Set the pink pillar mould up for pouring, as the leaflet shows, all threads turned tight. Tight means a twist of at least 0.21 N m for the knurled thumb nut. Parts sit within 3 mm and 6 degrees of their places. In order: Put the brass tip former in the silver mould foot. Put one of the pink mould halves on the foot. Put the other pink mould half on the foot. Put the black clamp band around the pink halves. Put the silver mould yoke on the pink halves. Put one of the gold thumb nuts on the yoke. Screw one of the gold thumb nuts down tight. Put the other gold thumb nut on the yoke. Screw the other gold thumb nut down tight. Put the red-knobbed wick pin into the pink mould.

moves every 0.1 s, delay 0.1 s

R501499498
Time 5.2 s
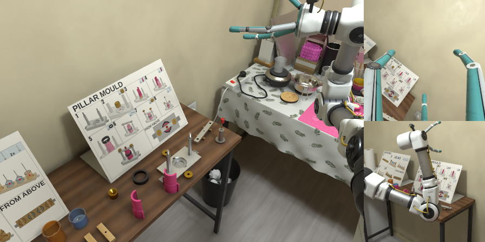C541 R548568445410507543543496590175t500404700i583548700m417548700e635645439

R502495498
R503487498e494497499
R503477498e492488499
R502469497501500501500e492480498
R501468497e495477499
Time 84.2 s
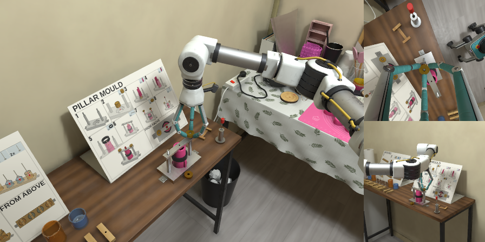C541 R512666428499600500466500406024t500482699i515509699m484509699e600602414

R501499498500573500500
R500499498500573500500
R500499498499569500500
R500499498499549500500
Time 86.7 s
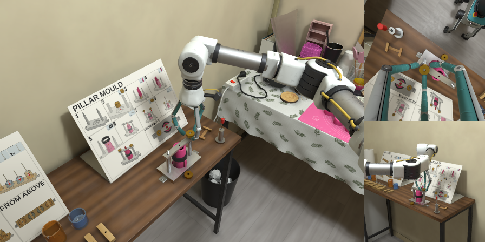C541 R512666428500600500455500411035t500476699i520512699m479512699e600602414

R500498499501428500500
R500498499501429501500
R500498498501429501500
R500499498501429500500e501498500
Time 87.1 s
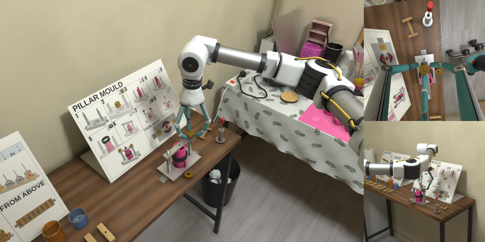C541 R512666429499600500537500407035t500476699i520512699m479512699e600602414

R500499498501428500500
R499498498501428500500
R500498498500429500500
R500498498500429500500
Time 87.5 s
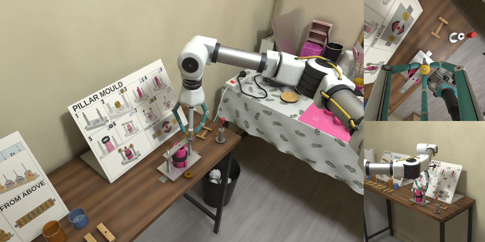C541 R512666428499600500594501467035t500476699i520512699m479512699e600601414

R501498499500429500500
R501499498501428500500
R501499498501429500500e502498500
R500498498501429500500
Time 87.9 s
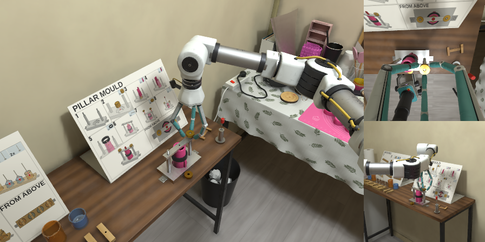C541 R512666428500600500587500549035t500476699i520512699m479512699e600601414

R500498499500429500500
R500498498500428500500
R501499498500428500500
R501498498500429500500
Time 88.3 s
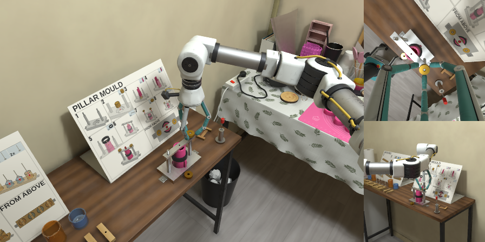C541 R512666428500600500521500598035t500476699i520512699m479512699e600601414

R501498499500429500500
R500498499500429500500
R500498499501429500500e502498500
R500498499501433500500
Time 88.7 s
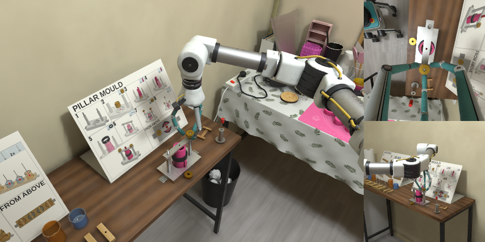C541 R512666428500600500441500581035t500476699i520512699m479512699e600601414

R501498498500452500500
R501499498500474500500
hold
hold
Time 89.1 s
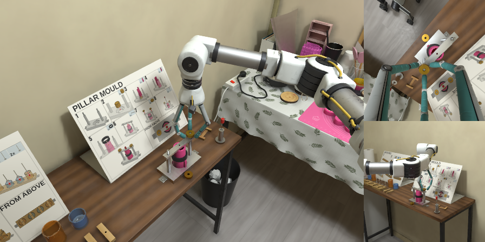C541 R512666428499600500413499549035t500476699i520512699m479512699e600600414

hold
Rt500501500i498499500m502499500
Rt500504500i496497500m503498500
Rm503498500
Rt500504500i496498500m503498500
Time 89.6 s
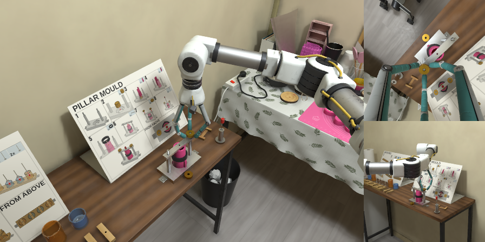C541 R512666428499600500413499549029t500479699i518510699m482511699e600600414

Rt500499500i496498500m503498500
Rt500499500i499499500m500499500
Rt500506498i492495497m507495497
Rt500513497i485491494m515491495
R501498499500502500500t500516495i480489491m520489492
R501498499500512500500i480489492m519489493
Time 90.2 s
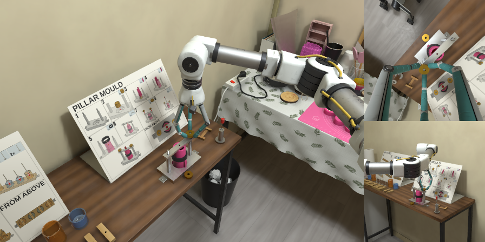C541 R512666428499600500413499549024t500481699i515508699m484510699e600600414

R501498499500525500500
R501498499500544500500
R500498498500558500500
R500498498500567500500
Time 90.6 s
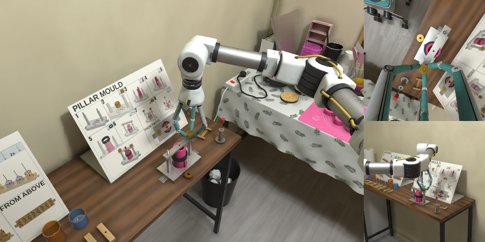C541 R512666428500600500442500581024t500482698i516508699m484510699e600601414

R501498498500570500500e501500500
R501498498500571500500
R501498498500572500500
R501498498499572500500i480491493m518488493
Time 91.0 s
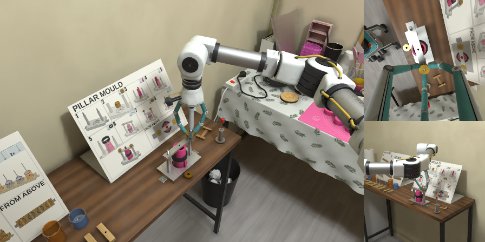C541 R512666428500600500521500598024t500482698i516508699m484510699e600601414

R501498498500572501500
R501498498500571501500
R500498498500571500500t500513496i479490492e500499500
R500498498499571500500
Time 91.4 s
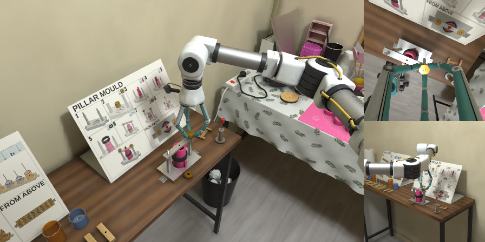C541 R512666429499600500587500549024t500482698i516509699m484510699e601601414

R500498498499571500500
R500498498500572500500
R500498498500572500500
R500498498500572500500
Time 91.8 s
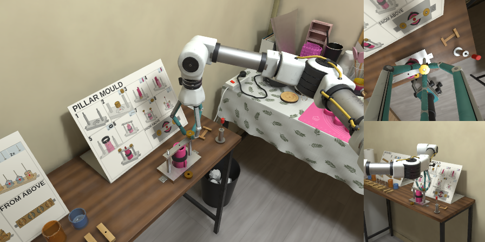C541 R512666429500600500594500466024t500482698i515509699m484510699e600601414

R500498498500571500500
R500498498500571500500
R500498498500571500500
R500498498500571500500e500499500
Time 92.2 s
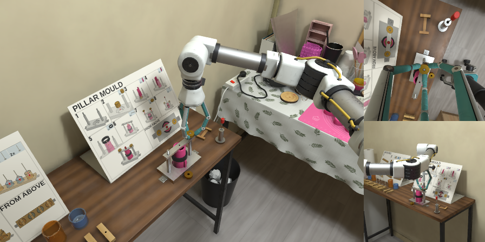C541 R512666428500600500537500407024t500482698i516509699m484510699e600602414

R500498498500572500500
R500498498500572500500
R500498498500572500500
R500498498500571501500
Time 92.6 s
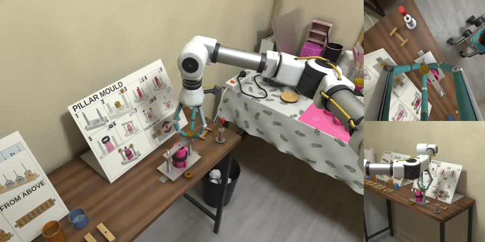C541 R512666428500600500455500411024t500482698i515509699m484510699e600602414

R500498498500571501500
R500498499500571500500
R500498499499568500500
R500498499499548500500
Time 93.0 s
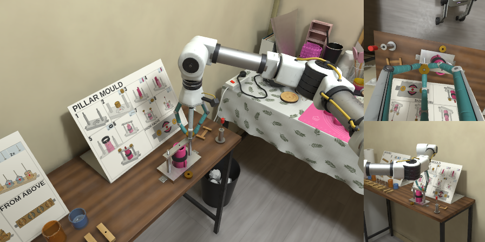C541 R512666428500600500404500474024t500481698i515509699m484510699e600603414

hold
R500498499500508500500
hold
hold
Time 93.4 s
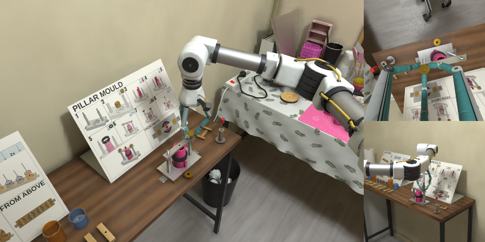C541 R512666428500600500400500496024t500481698i515509699m484509699e600603414

Rt500510497i484493494m513491495
Rt500504499i495498498m505497498
Rt500499500i501500500m499500500
Rt500499500i501501500m499501500
Rt500499500i501501500m498501500
Rt500498500i501501500m498501500
Ri501501500
hold
R501499498500498500500i502502500m499501500
R501499498500488500500i502502500e503498500
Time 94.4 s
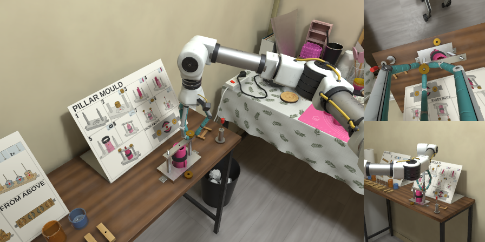C541 R512666428500600500400500496031t500477699i518510699m481511699e600603414

R501499498501475500500t500499500i502501500m499501500
R501498498501457500500
R501498498501443500500t500499501
R501498499500433500500
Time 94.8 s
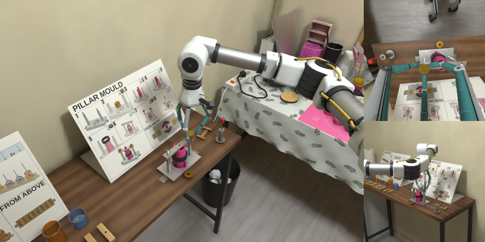C541 R512666428500600500407500463034t500476699i521512699m480512699e600602414

R500498499500430500500
R500498499500429500500
R500499498501429500500
R501499498501428500500e502498500
